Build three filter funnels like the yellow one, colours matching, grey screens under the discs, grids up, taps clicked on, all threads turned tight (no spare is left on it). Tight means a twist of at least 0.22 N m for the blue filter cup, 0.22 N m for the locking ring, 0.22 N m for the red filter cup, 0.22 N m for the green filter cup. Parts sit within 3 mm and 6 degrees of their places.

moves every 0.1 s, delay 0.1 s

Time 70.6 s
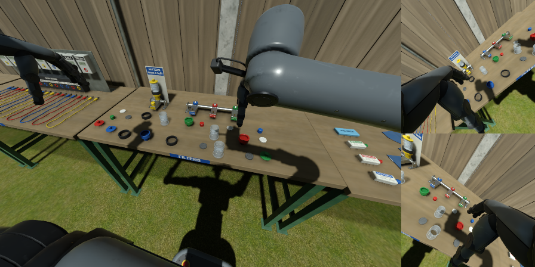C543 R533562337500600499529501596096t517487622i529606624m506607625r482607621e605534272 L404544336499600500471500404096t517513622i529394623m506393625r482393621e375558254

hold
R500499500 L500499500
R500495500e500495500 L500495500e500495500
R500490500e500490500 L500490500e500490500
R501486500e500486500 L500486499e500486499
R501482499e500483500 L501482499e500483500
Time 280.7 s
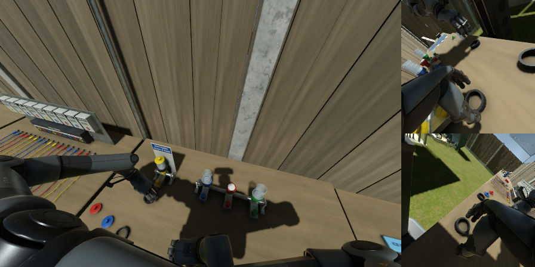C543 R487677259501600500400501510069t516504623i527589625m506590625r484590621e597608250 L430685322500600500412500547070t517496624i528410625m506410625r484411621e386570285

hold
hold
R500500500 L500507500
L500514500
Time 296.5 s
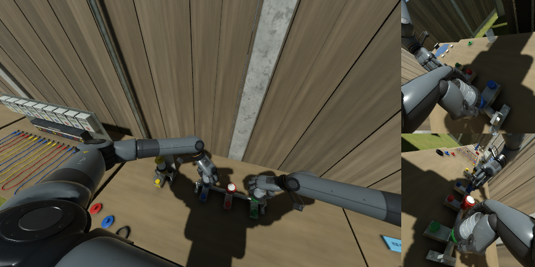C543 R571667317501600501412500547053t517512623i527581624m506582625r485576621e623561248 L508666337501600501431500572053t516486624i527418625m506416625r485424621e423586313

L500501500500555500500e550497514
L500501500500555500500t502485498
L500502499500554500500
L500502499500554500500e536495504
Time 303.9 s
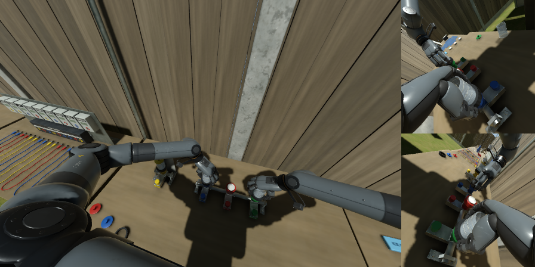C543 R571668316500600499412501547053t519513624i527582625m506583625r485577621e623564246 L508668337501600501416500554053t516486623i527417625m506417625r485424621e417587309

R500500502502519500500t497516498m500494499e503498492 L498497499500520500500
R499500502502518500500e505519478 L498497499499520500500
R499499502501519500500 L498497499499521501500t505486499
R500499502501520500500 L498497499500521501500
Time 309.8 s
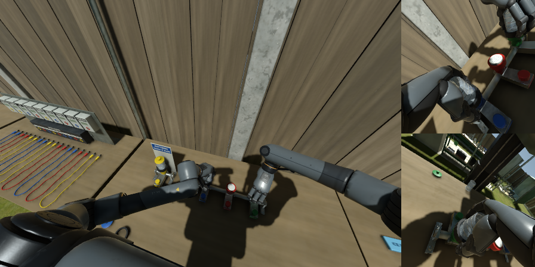C543 R571668317499600501450500413066t517505624i527587624m506588625r484588621e608576267 L509667336501600499441500419066t517495624i527412625m506412625r484412621e411613277

R501500502500446498500e480492521 L500502501500446501500e552530472
R501501501500446498500 L501502500500446502500
R501500502501446498500e489489513 L501501500500446502500e558515491
R500500501500460498500 L501501499500460502500e541507501
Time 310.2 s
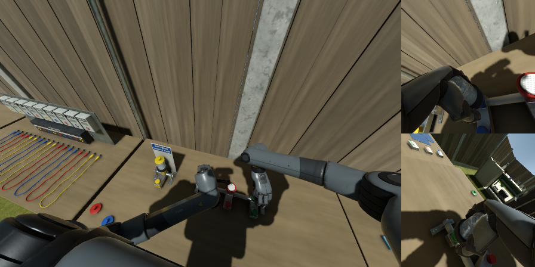C543 R572668317499600500526500403066t517505624i527587624m506588625r484588621e600574276 L509667337502600500517500401066t517494624i527412625m506412625r484412621e432627264

R500500501500482498500 L500500499500482502500
R499501500500496499500
R499500500
hold
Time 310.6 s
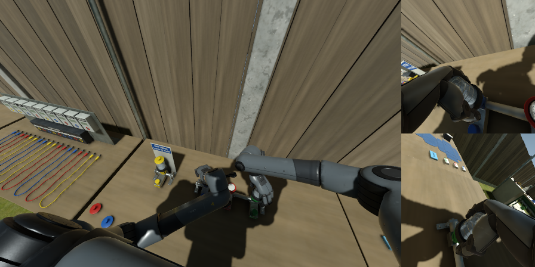C543 R572668317501600500551500414066t517505624i527587624m506588625r484588621e598572278 L509667337501600501542500409066t517494624i527412625m506412625r484412621e442628265

hold
R501500500500501500500t500503500i500495501m500497500r500497500 Lt500498500i500503500m500503500r500503500
R500500500500502500500t500509500i499494501m500491500r501491500 L501500500500502500500t500493500i499508500m500509500r501508500
R500500500500503500500t500511500m500490500r501489500 L500500500500503500500t500490500i499510500m500511500r501510500
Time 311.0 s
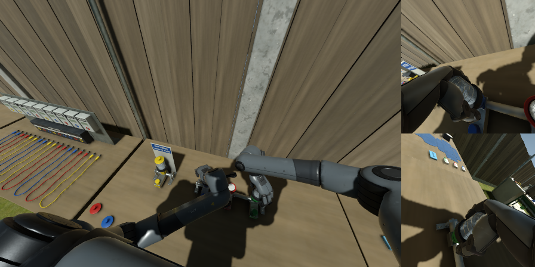C543 R572668317501600500550500413063t517506624i527585625m506586625r484587621e598572278 L509667337500600500541500409064t517494624i527414625m506413625r484414621e442628265

R500500500501503500500t500504500i500496500m500499500r500495500 L499500500500503500500t500499500i500501500m500500499r500505500
R499500500501503500500t500499500i500500499m500499499r500497500 L500500499500502500500t500496500i500502500m500498500
R499500500500506500500t501505500i500497500m500497499 L500500499500506500500t500489499i500505499m500500499
R500500500500523501500t501512499i500494499m500494499 L500500500500523500500t500487499i500507500m500503500
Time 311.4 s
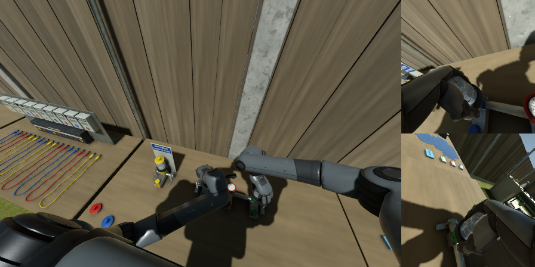C543 R572668317501600501546500411056t516511624i527582625m506584625r485578621e598572278 L509667337500600501537500407056t517489624i527417625m506416625r485421621e441628265

R500500500500542501500t502516498i499492499m500493499 L499500500500541499500t501485498i499511499m500507499e454488509
R500500499500551501500 L499499499500550499500i499512499r500504500
R499500499501552501500t501515498i499491499m500491499r500498500e515503487 L499499499500553499500t502485498m500507499
R499500499501552501500 L499499499500553499500t501486498
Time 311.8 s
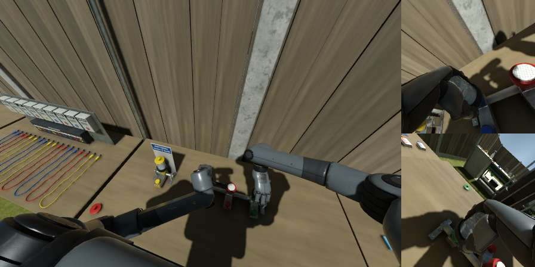C543 R572668317501600500487500401053t517514623i527582624m506584625r485578621e601575275 L509668337500600500478500402053t517487624i527417625m506417624r485422621e426624268

R499499499501552501500 L499498498500552499500i499512499
R499500500501552501500e524498474 L500498498500552499500e467454544
R499500500501551501500 L500498498500552499500
R499499501501549501500 L499497499500549499500
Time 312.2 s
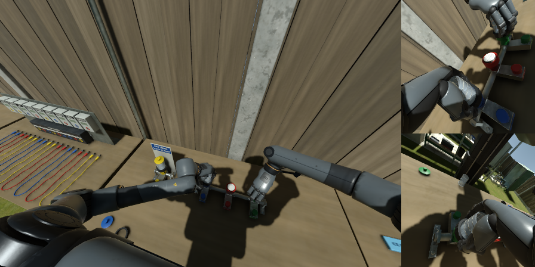C543 R572668316501600500421501438053t518514623i527582624m506584625r485576621e610575265 L509668336500600501416500446053t515486623i527417625m506417625r485424621e408608282

R499499501501546501500e521491471 L498497499499546499500t504486499
R499500501502544501500 L498497500499544499500e512462540
R499500502502544501500 L498497500500543500500
R499499502502540501500 L498497499500540500500
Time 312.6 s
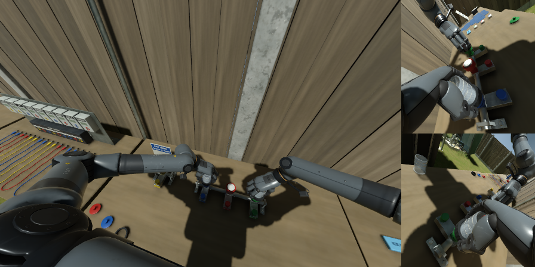C543 R571668316501600500400501502053t518513623i527582624m506583625r485576621e619571253 L508668337500600501401500511053t516486624i527417625m506417625r485424621e408589302

R500499502501531500500t498515498 L498497499499532499500
R500499502501524500500e505483494 L499497499499525499500
R500500503502521499500 L498497498499522500500
R501500503502520499500 L498497498499521501500t505486499
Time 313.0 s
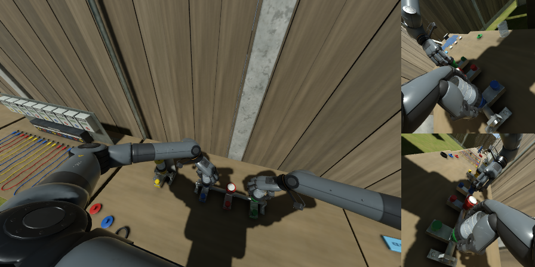C543 R571668316500600499411501545053t518513623i527582624m506583625r485576621e623565246 L508668337501600501415501553053t516486624i527417625m506417625r485424621e417587309

R501499502502520500500 L499497499499521501500
R500499502501520500500 L499497499500521500500
R500499502501520500500 L498497498500521500500
R500499502502520500500 L498497498500521501500
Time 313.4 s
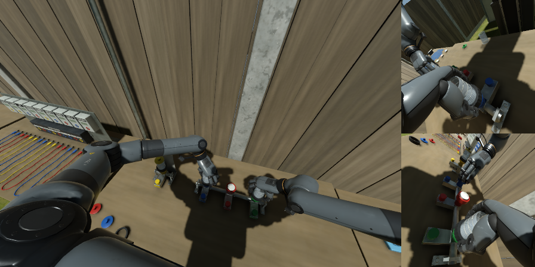C543 R570668316500600499429501570053t518512623i527581624m506582625r485576621e624564242 L508668337501600501435500576053t516487624i527417625m506417625r485424621e424588312

R500499502502520500500t497517498m500494499 L497498499499521501500
R500500502502523499500 L497498499499525500500
R500500502501534499500 L497498499500535500500e531495511
R501500502501545499500e480555465 L497498499500545501500
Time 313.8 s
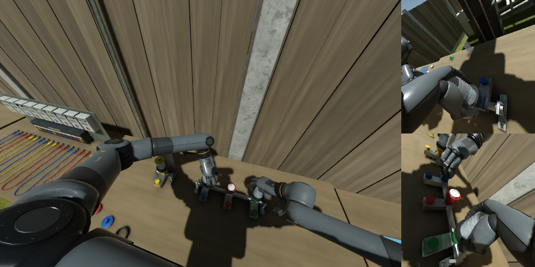C543 R570669316500600499456501590053t516512623i527580624m506582625r485576621e624578230 L509668337502600501465500594053t517488624i527418625m506418625r485424621e432589315

R502500503502551499500 L497499499500551501500
R503500502502553499500 L497499499501553501500
R503500502501553499500t501517498i500494500 L497499500501553501500
R503500502501553499500e460544509 L497499501501553501500e526492503
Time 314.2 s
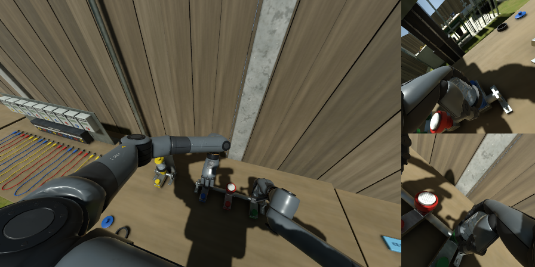C543 R570669317499600500528500596053t515512623i527580624m506582625r485576621e613601219 L509668337502600501537499593053t517489624i527419625m506420624r485424621e448587318

R503500502500553498500 L498499501501553501500
R502500501500548498500 L498499501501548501500t504482497i499508499m500503499
R501499500500529498500 L498499501501529502500
L498499502501511502500
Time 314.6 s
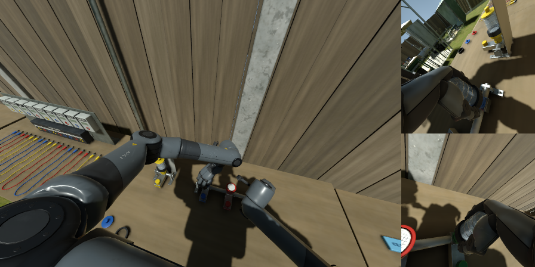C543 R570669318499600501584500554053t515512623i527580625m506582625r485576621e596617224 L509668337502600500588499547053t519490624i527420625m506420624r485424621e456584319

Rt502518498 Lt502482498
hold
R500500500500500500500 L500500500500500500500
hold
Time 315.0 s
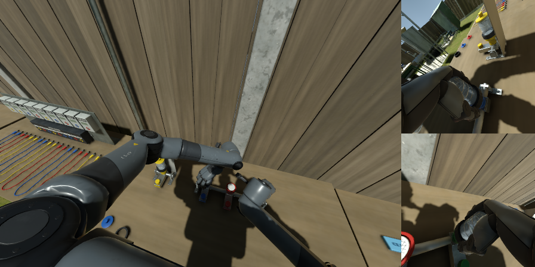C543 R570669318499600501586500552053t515511623i527580625m506582625r485576621e593619225 L509668337501600500590499543053t519489624i527419625m506420624r485424621e457583319

Lt501482498m500503500
Rt503517498
R500500500500500500500 L500500500500500500500
hold
hold
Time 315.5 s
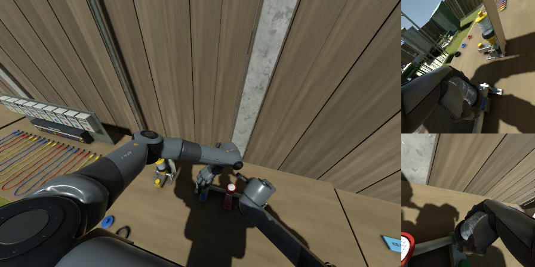C543 R570669318499600501586501551053t516512623i527580625m506582625r485576621e593619225 L509668337501600499590499543053t518489624i527419625m506420624r485424621e457584319

hold
R501500500500501499500t502516499 L499499501501501500500t500484498i499508499
R501499500500502498500t501507500i500497500m500497500 L498498501501502500500t500493500i500504500m500501500
R501499500499502498500t499500500i500501500m500501500 L498498502501502500500t501500500i500499500m500499500
R501500500499499499500t500499500r500501500 L498498501500499500500t501501500r500499500
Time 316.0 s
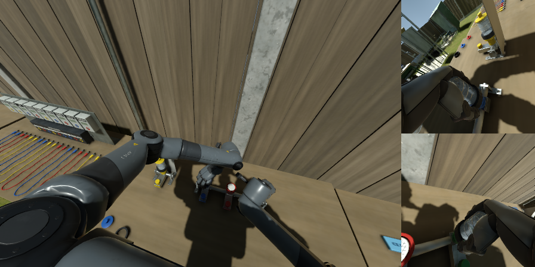C543 R571669318500600501587500550053t516511624i527580625m506582625r485576621e593619226 L509668337501600500591499542054t518489624i527419625m506419624r485424621e457583319

R501500499500480500500t500499500i500502500m500502500r500502500 L498498501500480500500t501501500i500498500m500498500r500498500
R500500499500459500500t500499500i500503500m500503500r500503500e539474481 L499499501500460501500t501501500i500497500m500497500r500497500
R501500498500448499500t499497500i500504500m500504500r500505500 L499500500499450501500t501503500i500496500m500496500r500495500
R500500499500446499500t500495500i501506500m500504500r499511500 L500500500499448500500t500504500i500495500m500495500r499489500
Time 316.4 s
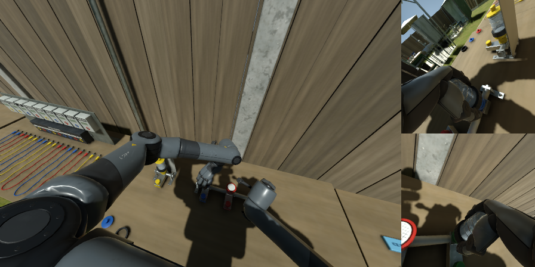C543 R571669317501600500569500572058t516508624i527582625m506584625r485578621e600614222 L509668337501600500576499565059t518492624i527417625m506417624r485423621e456585319

R499499499500446500500r499509500e540453493 L499500500499448500500t499503500e473505498
R498499499500446500500t501499500 L498499500499448500500t498501500
R499499499500445500500 L499499500500448500500t499499500m500499500
R499499499500448500500 L499499500500450500500t499499500
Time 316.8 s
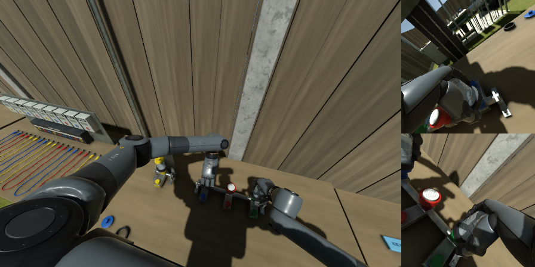C543 R570669317502600500497500600067t516504624i527588625m506588625r484588621e617596220 L508668337500600500509500600067t518496624i527412625m506413624r484412621e445588318

R501498500500459501500t500501500 L500499500499460499500e465501492
R502498500500471501500 L500500500499471499500
R501499500500476500500 L500500499500477499500
R501499500500477500500 L500499499500479500500
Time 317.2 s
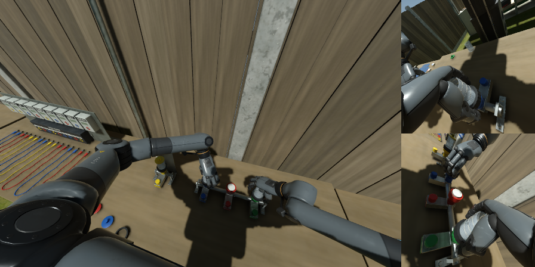C543 R571669317501600501440500580066t517505624i527588625m506588625r484588621e625576231 L508668337500600500451500587066t517495624i527412625m506412624r484412621e431589314

R502499500499477500500 L500499500500479500500
R502499500499477499500e496480525 L500500500500478500500
R499499500499477499500e496504511 L500500500500477499500
R498500499499476500500e496518503 L500500499500477499500
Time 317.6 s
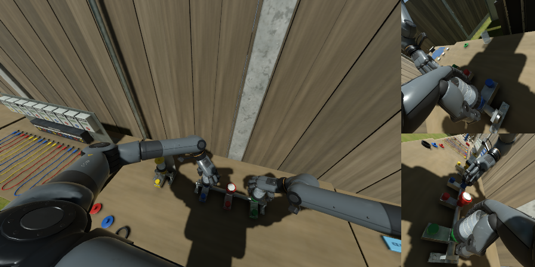C543 R572669317501600501417500556066t517505624i527588625m506588625r484588621e624564244 L508668337500600500426500567066t517495624i527412625m506412624r484412621e422589311

R499500499499475500500e495522502 L500499499500477500500
R501499499500468500500 L500500499500470501500
R501500500500459500500 L499502499499460500500e475505480
R500500501499454499500 L499501499499455499500e475518469
